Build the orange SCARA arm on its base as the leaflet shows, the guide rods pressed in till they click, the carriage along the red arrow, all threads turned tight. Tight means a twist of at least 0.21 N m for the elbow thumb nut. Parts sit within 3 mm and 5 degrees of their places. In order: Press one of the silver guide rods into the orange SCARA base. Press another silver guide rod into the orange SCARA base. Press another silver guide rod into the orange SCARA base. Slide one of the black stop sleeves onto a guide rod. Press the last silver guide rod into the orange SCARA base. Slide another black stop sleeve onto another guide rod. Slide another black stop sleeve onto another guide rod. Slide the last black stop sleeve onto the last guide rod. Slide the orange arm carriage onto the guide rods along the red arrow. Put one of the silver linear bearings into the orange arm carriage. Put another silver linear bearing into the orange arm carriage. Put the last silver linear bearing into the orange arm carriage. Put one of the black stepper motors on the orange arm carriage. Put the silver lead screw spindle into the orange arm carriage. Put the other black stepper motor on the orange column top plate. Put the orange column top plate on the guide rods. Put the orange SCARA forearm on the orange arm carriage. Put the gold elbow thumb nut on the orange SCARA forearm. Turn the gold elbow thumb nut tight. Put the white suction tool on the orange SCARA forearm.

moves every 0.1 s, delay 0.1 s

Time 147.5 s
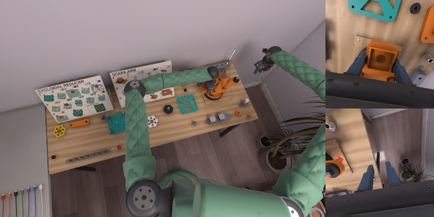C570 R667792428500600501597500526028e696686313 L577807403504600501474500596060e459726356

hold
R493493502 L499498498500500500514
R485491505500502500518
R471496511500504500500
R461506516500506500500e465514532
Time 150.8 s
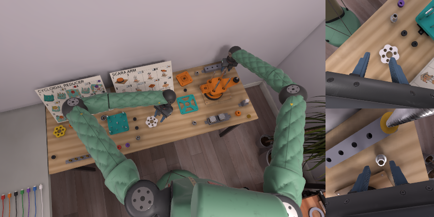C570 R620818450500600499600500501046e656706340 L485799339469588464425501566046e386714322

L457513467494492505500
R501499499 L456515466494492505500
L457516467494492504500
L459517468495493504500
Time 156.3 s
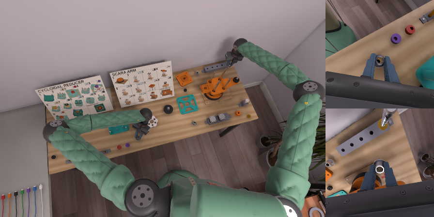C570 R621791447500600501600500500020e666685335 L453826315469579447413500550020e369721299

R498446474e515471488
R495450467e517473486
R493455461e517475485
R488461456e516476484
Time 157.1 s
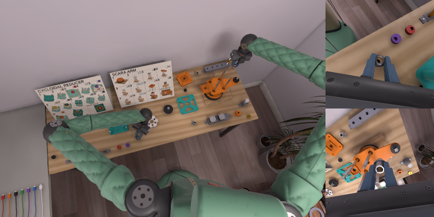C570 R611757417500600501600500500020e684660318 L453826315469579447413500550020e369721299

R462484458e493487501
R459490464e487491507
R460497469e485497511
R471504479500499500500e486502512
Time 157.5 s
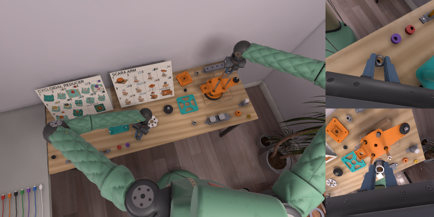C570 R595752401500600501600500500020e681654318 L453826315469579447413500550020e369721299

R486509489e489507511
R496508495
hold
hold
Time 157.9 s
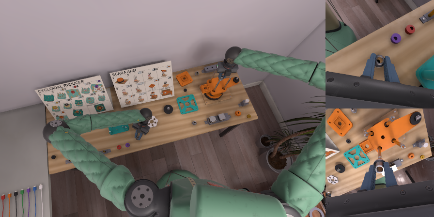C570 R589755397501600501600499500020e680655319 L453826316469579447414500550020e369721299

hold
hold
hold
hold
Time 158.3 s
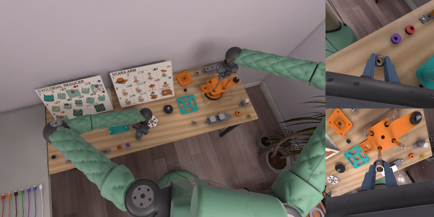C570 R589755397500600501600500500020e680655320 L453826315469579447414500550020e369721299

R502499498
L501498499
hold
hold
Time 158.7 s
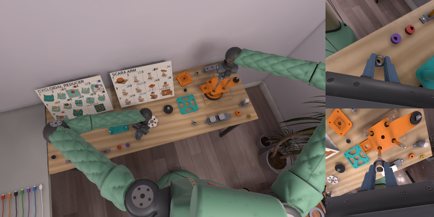C570 R589755397500600501600500500020e680655319 L453826315469579447414500550020e369721299

R501498499
R501499499500500501500
R501501499
R501503499499500501500
R501504499
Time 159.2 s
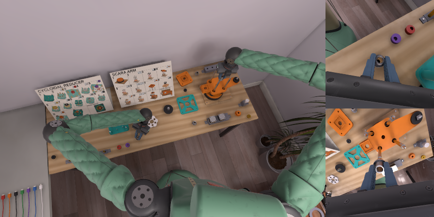C570 R589756397499600500600501500020e681656320 L453826315469579447413500550020e369721299

R501505499
R501504499
R501504499
R501503498
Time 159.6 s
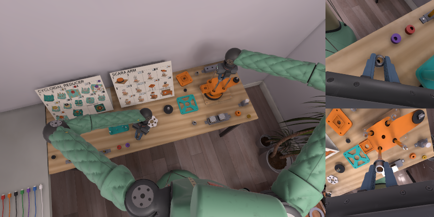C570 R589758397499600500600501500020e680657320 L453826315469579447414500550020e369721299

R501504498
R501504499
R501504499
R501504499
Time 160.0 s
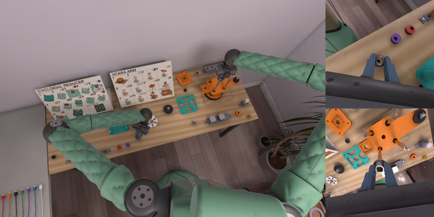C570 R589761397499600500600501500020e680659321 L453826315469579447414500550020e369721299

R501504499
R501504498
R501504498
R501504499e494505506
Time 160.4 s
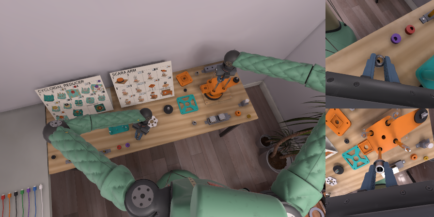C570 R589763397499600500600501500020e680660321 L453826315469579447414500550020e369721299

R501503499e494504506
Re495504505
hold
hold
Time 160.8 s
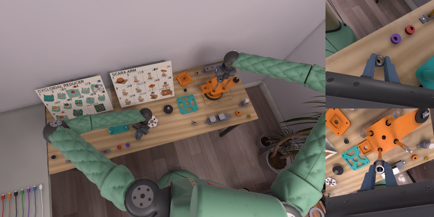C570 R589764397499600500600501500020e680660321 L453826315469579447414500550020e369721299

hold
hold
R501500499503500500507
R501501499507500500500
R502503500512500500500
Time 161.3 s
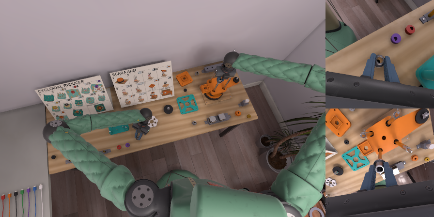C570 R589765397499600504600501500020e681659321 L453826315469579447414500550020e369721299

R502505500516500500500
R501506500518500500507
R501506500518500500500e508509497
R501506500519500501500e511520497
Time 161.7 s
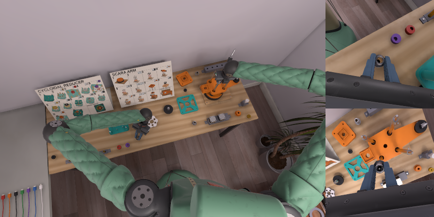C570 R589767398499596528600501501020e684659318 L453826315469579447413500550020e369721299

R501506500520501501500e512522497
R501507500519500500500
R501506501518500500500
R501507500516500500500
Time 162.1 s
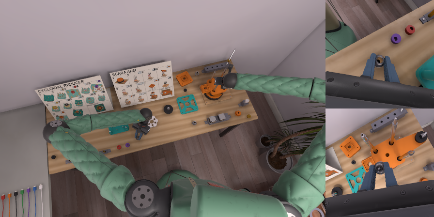C570 R589771398499584555600501500020e690667316 L453826315469579447414500550020e369721299

R501508500514500500500
R501515500507500500500e496517507
R501523500501500500500e494515509
R501529499499500500500e493518510
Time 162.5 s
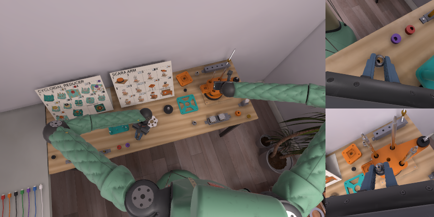C570 R589777398499579561600501501020e690674316 L453826315469579447414500550020e369721299

R501533499e492523511
R501533499e493524510
R501529499e493523509
R501521499e493515508
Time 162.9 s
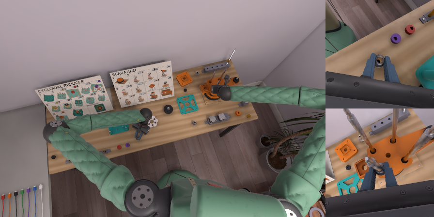C570 R589791398499579561600501500020e689682319 L453826315469579447414500550020e369721299

R501514499e495510506
R501509499
R501510499
R501510499
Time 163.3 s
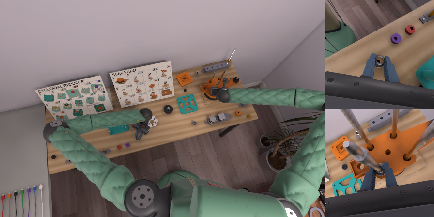C570 R589796398499579561600501500020e688686320 L453826315469579447414500550020e369721299

R501509499
R501505499
hold
hold
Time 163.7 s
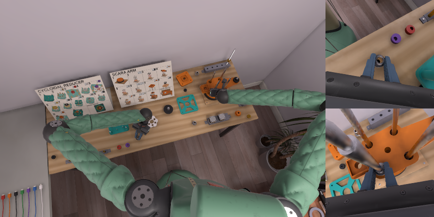C570 R589799398499579561600501500020e688688321 L453826315469579447414500550020e369721299

hold
R501499499499500500515
hold
hold
R501499499
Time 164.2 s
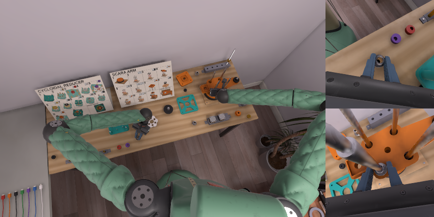C570 R589799398499580560600501500035e688688321 L453826315469579447414500550020e369721299

hold
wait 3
R501494496
R501487490
R501478483e505489495 L501493499
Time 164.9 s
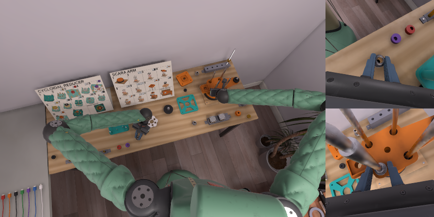C570 R589797397499580560600501501035e689687320 L453826315469579447414500550020e369721299

R501469477e507483492 L501483499e500494502
R501463475e509479490 L507472502500502500500e501490506
R501460478e508478490 L517462508500505500500e509490516
R503457482e508474488 L528459515500509500500e519493528
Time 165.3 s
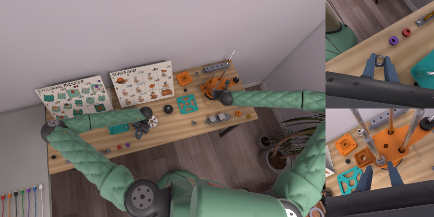C570 R589783387499580560600501500035e694678314 L456816317467579448415500553020e369717300

R504451486498500500500e507469486 L537462520500512500500e527495537
R507448484495499500500e509466482 L541466523500514500500e534497544
R508448479493499500500e511465478 L543469523500515500500e541493547
R510449473492498500500e512466475 L545471524500516500500e548480554
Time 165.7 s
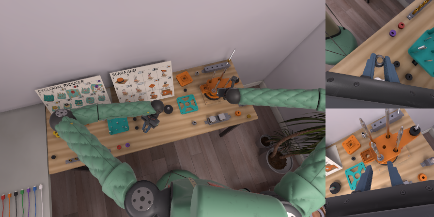C570 R592763381498583556600501501035e699664306 L472802326458579455427500568020e381714316

R511451468490498500500e513468473 L546472524500517500500e556465558
R513454466489498500500e512472472 L545473525500518500500e558465554
R513454466488498499500 L546474526500518500500e561464548
R513455465487498499500 L545476525500518500500e561466542
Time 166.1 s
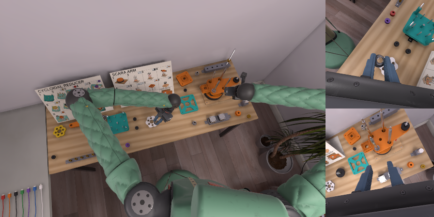C570 R596743367497590543600501504035e705651292 L491791337448579467447500585020e404699338

R512455464487497499500 L545476526501519500500
R512455463486497499500 L545477526500520500500e561467531
R512456463486497499500 L544478525500520500500e562466527
R512456463486498499500 L544478526501520500500e562461522
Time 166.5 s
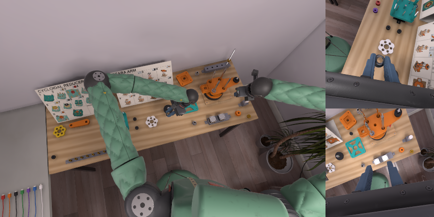C570 R602725353497597525600501509035e711645278 L510781349440578483473500596020e429685351

R513457461486498498500 L543480525501519499500e555469516
R513458461486497498500 L544479526500520499500
R512462461487497498500 L543481525500520500500
R509473467489498498500e505497487 L543481525501520500500
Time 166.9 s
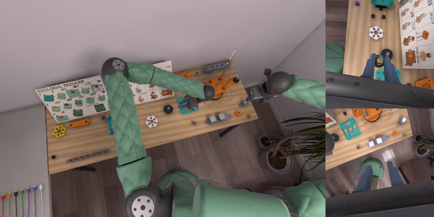C570 R608709337499600507599501512035e716642267 L529774360438579501502500600020e450674357

R506489477492499499500e503500494 L544480525500520499500
R503500487 L544481526500520499500
R501502495498500499500 L545481526501520500500
R499500498 L547480526501520500500
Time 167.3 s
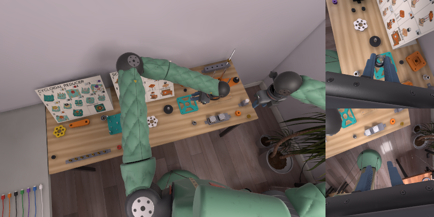C570 R611707330500600500599500513035e717642264 L548766371441579518530500595020e466668359

L546481525500519499500
L547481526500520499500
L549480527501520500500e540490498
L550480527501520500500
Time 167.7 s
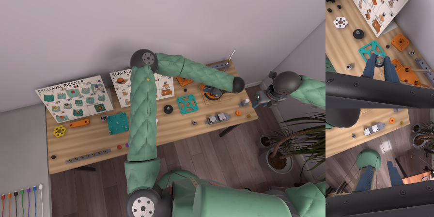C570 R611707330500600499599500513035e717642264 L569759383448579534555501583020e481664358

L551482527501520499500
L551484527500519499500
L551484527501518499500
L549488526501517499500
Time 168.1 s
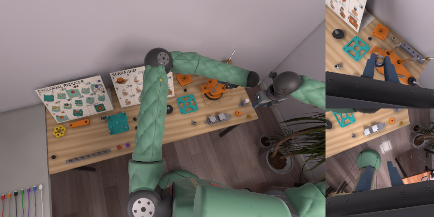C570 R611707330500600499599500513035e717642264 L591752394459579546576501565020e495661357

L547493525501516499500
L537501520500513499500e528523501
L522509511500508499500e518527503
L507511504
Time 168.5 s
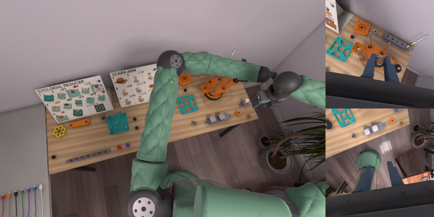C570 R611707330500600499599500513035e717641265 L607753403469579553586500550020e505666357

L500505501
hold
hold
hold
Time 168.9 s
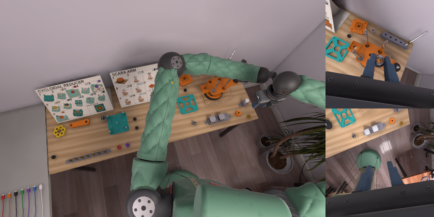C570 R610707330500600499599500513035e717641264 L607754403469579553586500550020e505667357

hold
L498499499
R497498499 L497499499
R497498499
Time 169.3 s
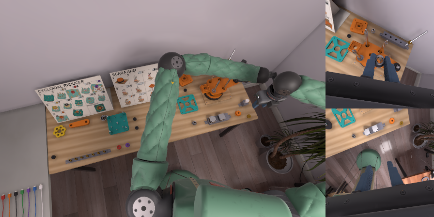C570 R611707330500600499599500513035e716641265 L607755403469579553586500550020e505667357

hold
L498498498
hold
hold
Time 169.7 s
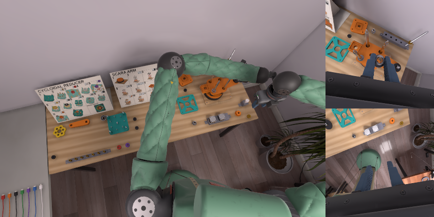C570 R610707330500600499599500513035e716641265 L606755403469579553586500550020e505667357

L499500498501500501500
L499502498502500502500
L499503498
L499503498501500501500
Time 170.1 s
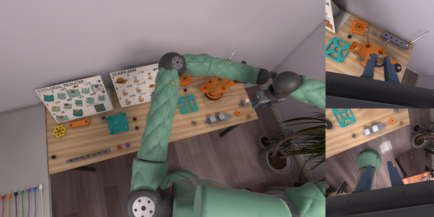C570 R610707330500600499599500513035e716641265 L607756403468578554586501550020e506668357

L499503498
L499503499
L499503499
L499504499
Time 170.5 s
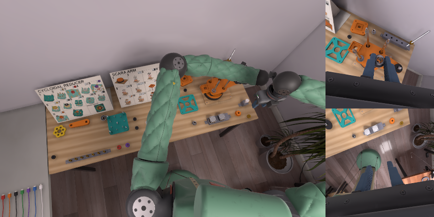C570 R610707330500600499599500513035e716641265 L607758403467577555586501550020e507669357

L499504499
L499504498
L499504498
L498504498
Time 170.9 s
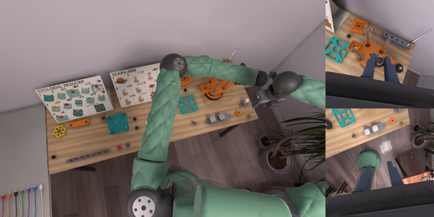C570 R610707330500600499599500513035e716641265 L607760403467577555586501550020e507670357

L498504499
L499504499
L499504499
L498504499
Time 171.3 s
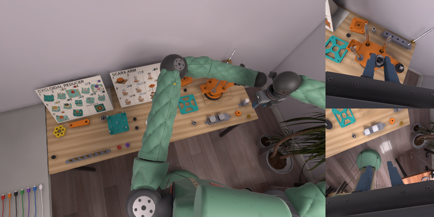C570 R610707330500600499599500513035e716641265 L607763403467577555586501550020e508672357

hold
hold
hold
L499507498
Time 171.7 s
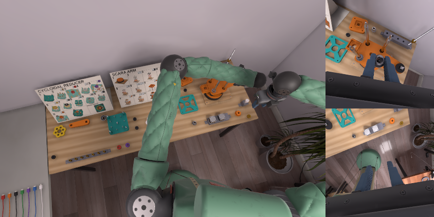C570 R611707330500600499599500513035e716641265 L607764403468577555586501550020e507672357

L499518498
L499529499
L498535499
L498539498
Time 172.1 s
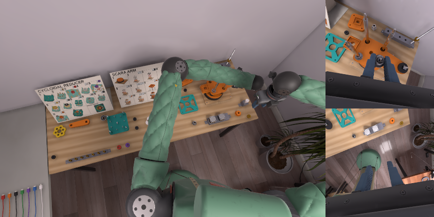C570 R610707330500600499599500513035e716641265 L607775403468577554586501550020e510679358

L498540498
L498536498
L498531498
L498523498
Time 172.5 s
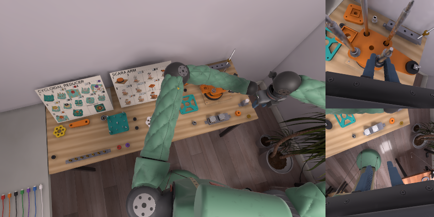C570 R611707330500600499599500513035e716641265 L607790403468577555586500550020e512688358

L498515498
L498510498
L498510498
L498510498
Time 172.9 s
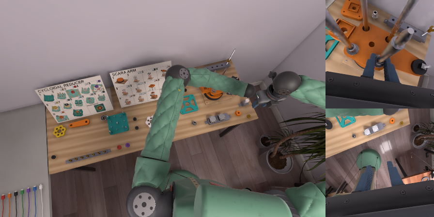C570 R610707330500600499599500513035e716641265 L607796403468577555586500550020e513692358

L499510498
L499506498
hold
L498499498
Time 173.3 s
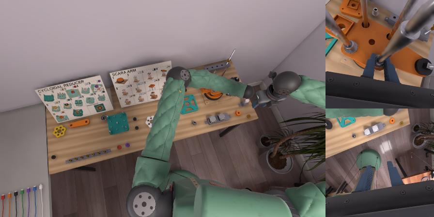C570 R610707330500600499599500513035e716641265 L607799403468577555586500550020e514694357

hold
L499498499
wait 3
L499498499500500500515
hold
hold
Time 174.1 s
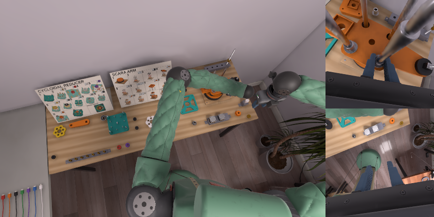C570 R610707330500600499599500513035e716641265 L607799403467577554586501550028e514694357

hold
L499498498
L501492494
L504485489
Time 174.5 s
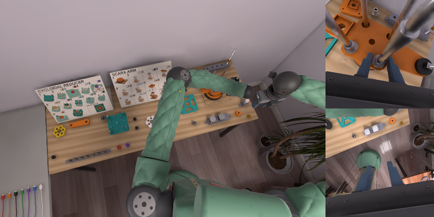C570 R610707330500600499599500513035e716641265 L607798402467577554586501550035e514694357

L508476483
L511469477
L509463476500499500500
L504463478500497500500
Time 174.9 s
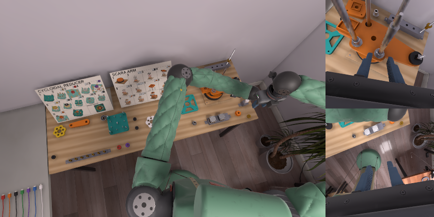C570 R611707330500600499599500513035e716641265 L611787394467577554586501551035e516686357

L491473479500492500500
L477488478500485500511
L469499478500481500500
L469505478499480500500
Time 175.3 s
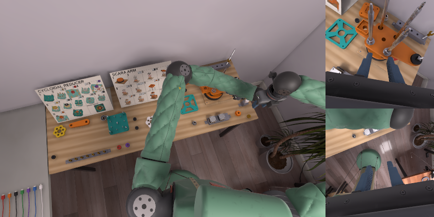C570 R610707330500600499599500513035e716641265 L604780385459577548576500565046e512683358

L471509478499480500500
L473510479500480500500
L473510479500480500500
L474510479500480500500e493513502
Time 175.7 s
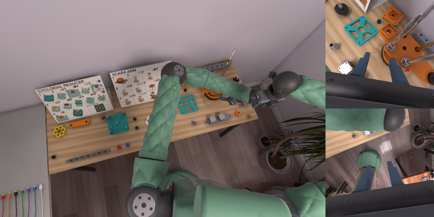C570 R611707330500600499599500513035e716641265 L593785377447578534554500584046e507689359

Re500504503 L475511479500481500500e498502500
L475510481500481500500e497503501
Re500508502 L475512480499480500500e491515502
Re500505502 L477510481500480499500e491509502
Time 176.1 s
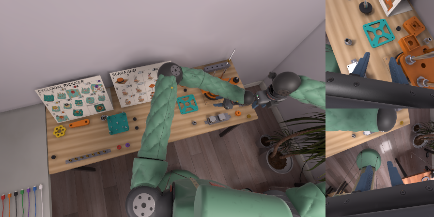C570 R610706330500600500599500513035e716640265 L583789369440578518529500596046e502689360

L476515479500481499500e494504501
L477510481500481500500e492501501
L476512479499480500500e486512502
L476515478499480500500
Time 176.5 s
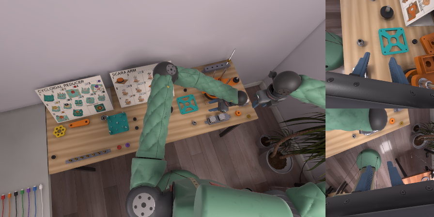C570 R610707330500600499599500513035e717641265 L574796360438578500501500600046e497691361

L476513480500481500500
L476516479500481500500
L475519478500481499500
L474521477500481499500
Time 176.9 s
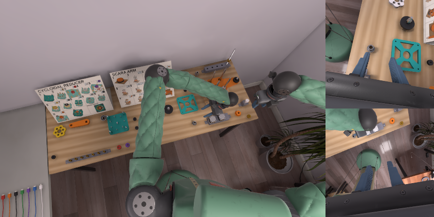C570 R610707330500600499599500513035e717641265 L564803352441579483473500596046e486698362

L475525477500482500500
L476529479500483500500e474533497
L482528484500488500500e479535496
L490521492500494500500e491525497
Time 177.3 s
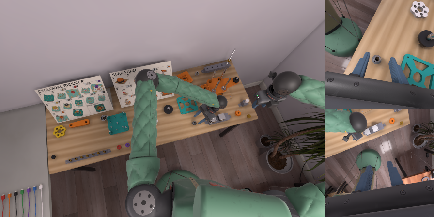C570 R610707330500600499599500513035e717641264 L555815344446579470452500588046e474709361

L496512497500498500500
hold
hold
hold
